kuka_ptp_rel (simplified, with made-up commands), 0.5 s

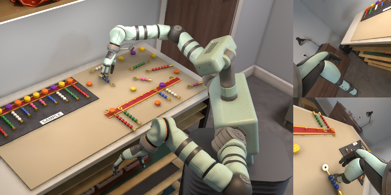R joints 102 82 -84 74 -68 77 103, 613 -336 70, -1 0 -100, 45 89 -1, 33, tips 13 16 104, 18 62 105, 3 62 105. L joints 137 111 -96 123 115 -98 87, 476 373 182, 0 0 -100, -96 -29 0, 81, tips 13 10 103, 18 -89 104, 3 -90 105. Torso joints 133. Base. Camera 485 1325 1227, -3 -79 -61, -100 -3 9

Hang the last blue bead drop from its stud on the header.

R: PTP_REL {A1 -1.82, A2 2.59, A3 -0.62, A4 2.74, A5 -1.85, A6 -10.27, A7 16.47}
R: GRIP(33.5)
